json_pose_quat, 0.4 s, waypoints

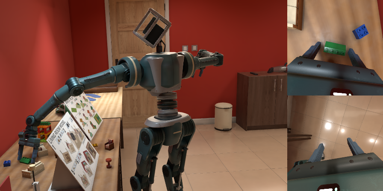R 407 -663 276, 35 0 -94, -1 -100 -1, 76. L 154 813 16, -19 33 -93, 86 51 1, 90. Base. Camera -1413 1050 672, 82 -53 -22, -55 -84 -4
{"right": {"position": [0.407, -0.663, 0.276], "rotation": [0.003, -0.984, 0.006, -0.180], "gripper": 0.076}, "left": {"position": [0.154, 0.813, 0.016], "rotation": [0.164, -0.485, -0.854, -0.097], "gripper": 0.090}, "base": [0.000, 0.000, 0.000]}

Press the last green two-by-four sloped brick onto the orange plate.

{"right": {"position": [0.408, -0.663, 0.276], "rotation": [0.000, -0.984, 0.007, -0.177]}, "left": {"rotation": [0.164, -0.491, -0.850, -0.098], "gripper": 0.051}}
